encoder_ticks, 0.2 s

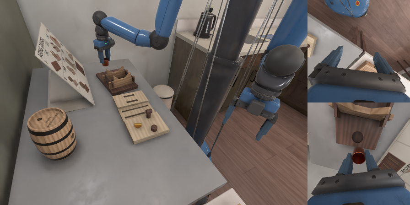R joints 68 4 102 -1 -104 15, 222 -578 95, -2 -2 -100, 99 11 -2, 39. L joints 2 -27 139 0 -105 0, 287 215 159, 12 1 -99, -3 100 1, 94. Torso joints 830. Base. Camera 755 182 515, -64 -44 -63, -63 78 9
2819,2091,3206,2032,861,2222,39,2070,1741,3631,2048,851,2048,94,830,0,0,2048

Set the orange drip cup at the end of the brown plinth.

2822,2087,3212,2034,861,2220,31,2075,1738,3633,2050,853,2043,94,830,0,1,2049
